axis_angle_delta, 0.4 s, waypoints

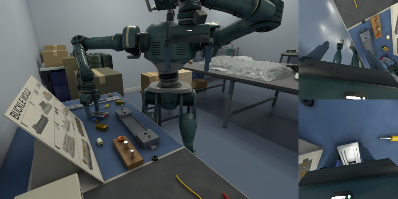R 279 -393 821, 0 1 -100, -99 14 0, 61. L 471 76 1102, 0 0 -100, 0 -100 0, 110. Base. Camera 980 46 1188, -92 -17 -36, -17 99 -3

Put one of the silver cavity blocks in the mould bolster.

right position: -0.3 0.1 0.0; gripper: 4.8
left position: 0.0 0.0 0.0
base: 0.0 0.0 0.0
